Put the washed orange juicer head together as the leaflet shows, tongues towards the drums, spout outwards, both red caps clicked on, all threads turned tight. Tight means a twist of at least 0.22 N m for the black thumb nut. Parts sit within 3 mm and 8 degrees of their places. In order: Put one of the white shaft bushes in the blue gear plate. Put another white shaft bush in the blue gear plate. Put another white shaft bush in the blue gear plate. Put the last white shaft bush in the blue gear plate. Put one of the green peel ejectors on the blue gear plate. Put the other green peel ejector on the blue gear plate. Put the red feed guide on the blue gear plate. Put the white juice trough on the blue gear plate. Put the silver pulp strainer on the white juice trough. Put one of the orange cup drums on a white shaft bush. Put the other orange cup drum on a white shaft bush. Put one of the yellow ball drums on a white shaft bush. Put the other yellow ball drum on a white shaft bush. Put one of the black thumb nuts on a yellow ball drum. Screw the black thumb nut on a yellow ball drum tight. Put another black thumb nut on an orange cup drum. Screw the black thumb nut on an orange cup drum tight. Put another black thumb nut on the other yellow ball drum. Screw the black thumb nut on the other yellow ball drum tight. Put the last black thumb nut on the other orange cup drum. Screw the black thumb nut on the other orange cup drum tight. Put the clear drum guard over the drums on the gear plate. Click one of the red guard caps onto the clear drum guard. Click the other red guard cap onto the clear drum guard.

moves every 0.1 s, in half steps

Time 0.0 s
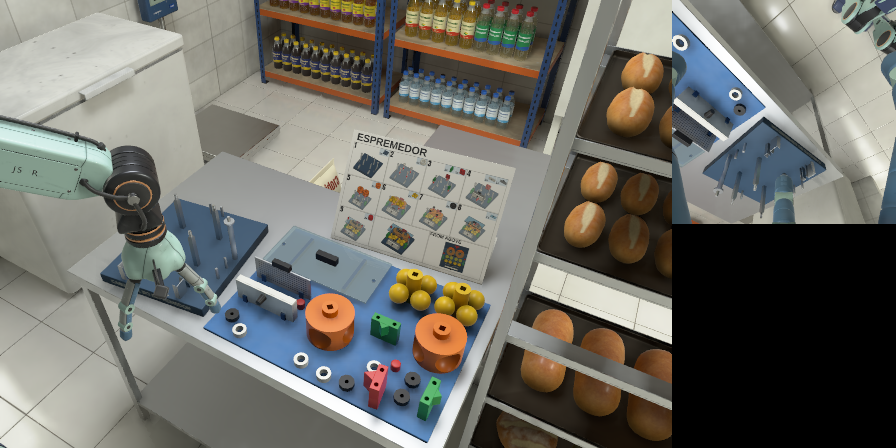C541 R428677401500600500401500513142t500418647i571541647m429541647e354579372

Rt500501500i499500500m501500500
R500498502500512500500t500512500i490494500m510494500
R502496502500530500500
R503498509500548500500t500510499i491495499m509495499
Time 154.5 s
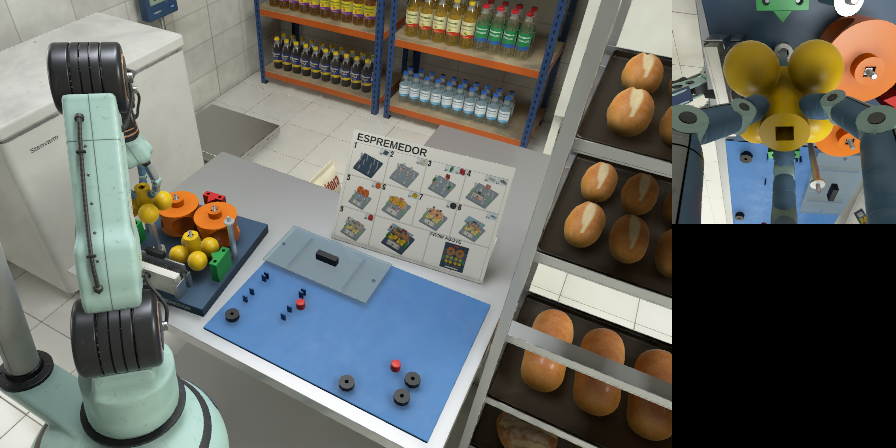C541 R384699506500600500580500560029t500479645i519511645m478513645e409592435

hold
hold
R498504500498500498500
R496512499
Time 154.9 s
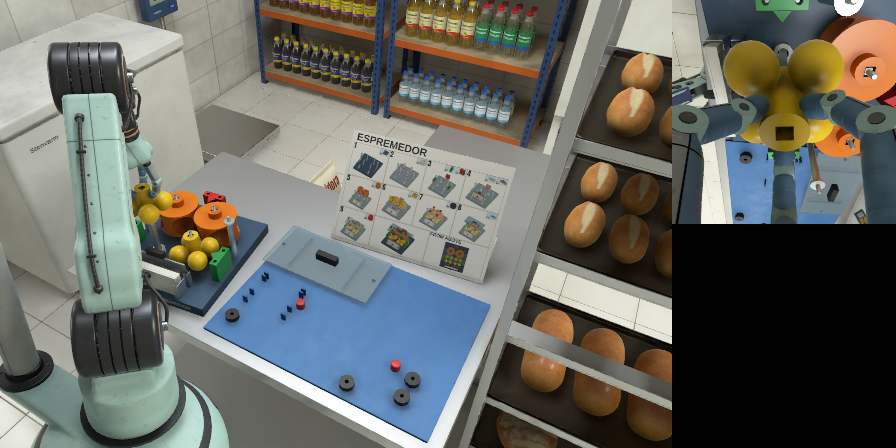C541 R384700505501600500580500560029t500479645i519511645m478513645e409593435

R496516499
R500514500
R500516500
R500518500
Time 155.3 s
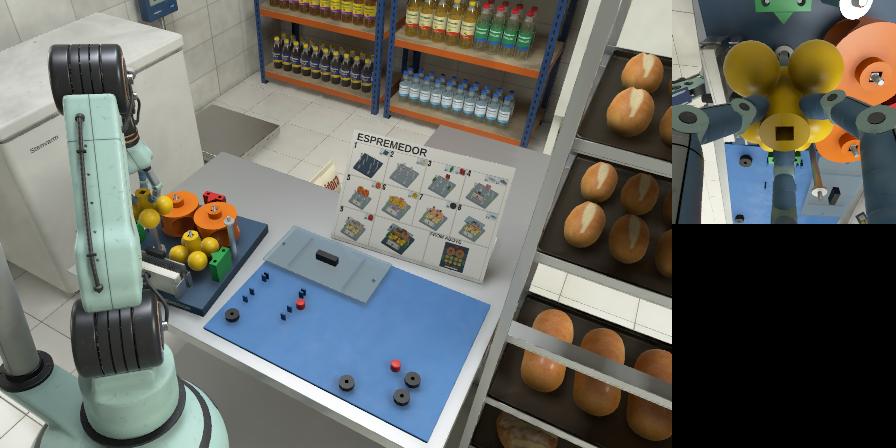C541 R384703505501600499580500560029t500479645i519511645m478513645e408594437

R500518500
R500518500
R500522500
R500530500
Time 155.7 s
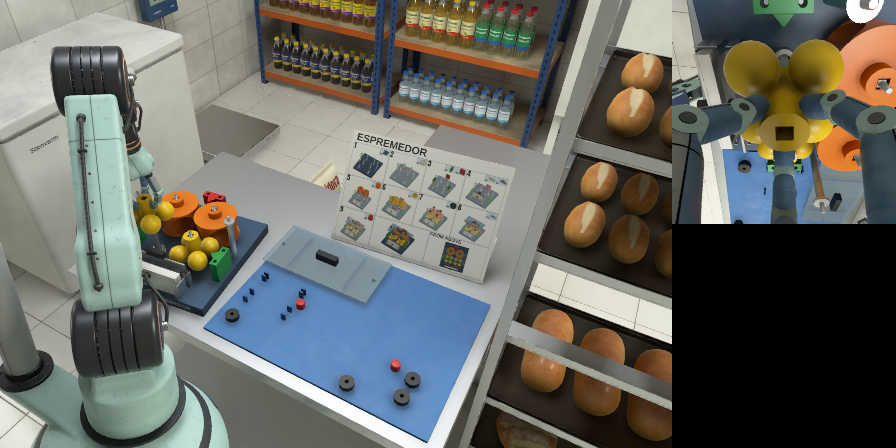C541 R384708505501600499580500560029t500479645i519511645m478513645e408596439

R500542500
R500554500
R500560500
R500556500t501519491i476486485m525485486
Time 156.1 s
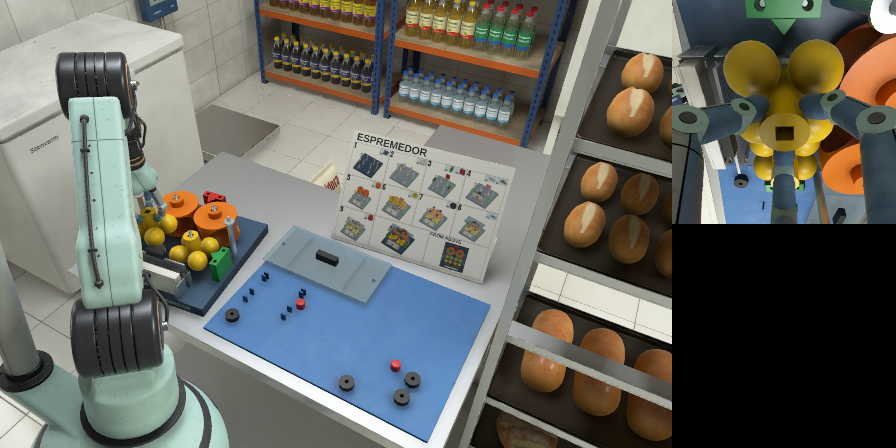C541 R384719506501600499580500560029t500479645i519511645m478513645e406600444

R500546498t501516492i479487487m522487488
R500532498t501514494i481489490m520488490
R500516500t501513494i483490491m518489491
R500504500t501512495i484491492m517490492
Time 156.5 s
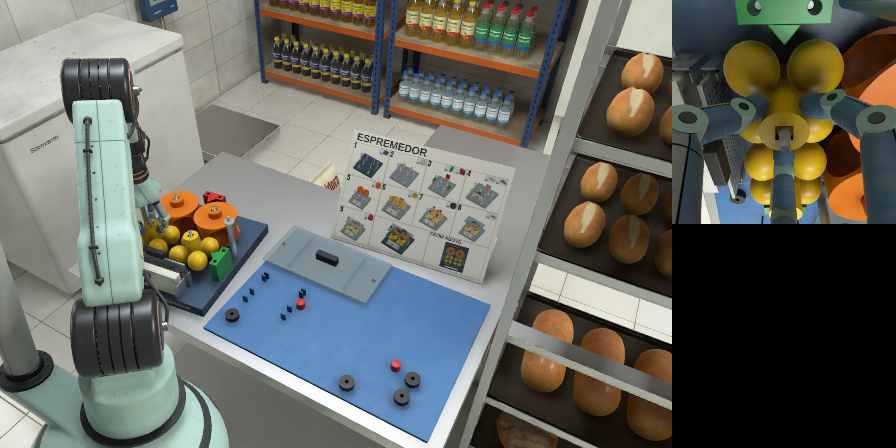C541 R384727505501600499580500560030t500478646i519510645m478512645e405604447

Rt501512495m516491493
Rt501511495i485492493m515491493
Rt501508497i489494495m511493495
Rt500503499i496498499m504498499
Rt500499500i501500500m499501500
R500502500t500497500i503501500m498502500
Rt500496500i504502500m497502500
